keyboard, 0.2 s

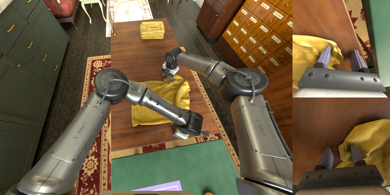R 154 559 442, 0 100 0, 76 0 -66, 50. L 178 560 77, 1 100 0, -49 1 -87, 56. Base. Head 0 64. Camera 575, 0 90 44, 100 0 0

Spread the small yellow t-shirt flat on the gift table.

R> f1 L> f2 s1
